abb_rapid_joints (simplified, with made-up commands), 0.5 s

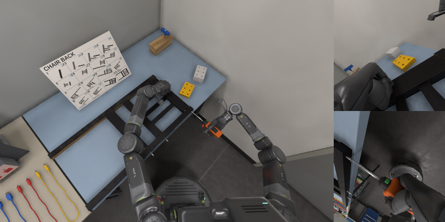R joints 67 31 -61 65 -67 96 -100, 476 -85 12, -62 78 -1, 6 3 -100, 0, tips 16 39 121, 21 56 122, 5 44 121, -12 48 119, -27 62 108. L joints 83 23 -70 38 117 -43 -52, 745 140 33, 21 -32 -92, -67 64 -37, 0, tips 21 -44 80, 17 -50 125, 6 -44 75, -10 -41 66, -22 -39 60. Torso joints 199. Base. Camera 182 221 930, 42 -7 -90, -2 -100 7
T_ROB_R: MoveAbsJ [67.2,30.5,-60.9,64.8,-66.5,95.9,-100.5], v10, fine, tool0;
T_ROB_R: g_MoveTo 0.0;
T_ROB_R: Set_thumb [16.2,38.9,120.6];
T_ROB_R: Set_index [21.3,56.4,122.4];
T_ROB_R: Set_middle [5.5,43.7,120.8];
T_ROB_R: Set_ring [-11.9,47.7,118.7];
T_ROB_R: Set_little [-26.9,62.3,108.1];
T_ROB_L: MoveAbsJ [82.5,22.7,-70.3,37.9,117.0,-43.4,-51.8], v10, fine, tool0;
T_ROB_L: g_MoveTo 0.0;
T_ROB_L: Set_thumb [21.3,-44.2,80.2];
T_ROB_L: Set_index [17.2,-49.6,125.0];
T_ROB_L: Set_middle [5.8,-43.7,74.8];
T_ROB_L: Set_ring [-9.8,-40.5,66.1];
T_ROB_L: Set_little [-22.1,-38.8,60.1];
Set_torso [198.5];
Set_base [0.0,0.0,0.0];

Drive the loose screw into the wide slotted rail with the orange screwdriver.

T_ROB_R: MoveAbsJ [67.8,29.4,-60.8,63.0,-66.2,96.4,-100.8], v20, fine, tool0;
T_ROB_R: Set_thumb [17.4,65.8,107.6];
T_ROB_R: Set_index [20.4,44.2,118.2];
T_ROB_R: Set_middle [4.8,37.2,117.2];
T_ROB_R: Set_ring [-11.6,46.5,118.4];
T_ROB_R: Set_little [-25.7,60.0,107.8];
T_ROB_L: MoveAbsJ [81.2,21.1,-70.8,35.5,116.7,-44.3,-53.3], v50, fine, tool0;
T_ROB_L: Set_thumb [20.8,-43.7,80.9];
T_ROB_L: Set_index [18.2,-40.6,122.0];
T_ROB_L: Set_middle [5.8,-43.7,74.7];
T_ROB_L: Set_ring [-9.8,-40.5,66.0];
T_ROB_L: Set_little [-22.7,-39.0,60.5];
Set_torso [197.3];
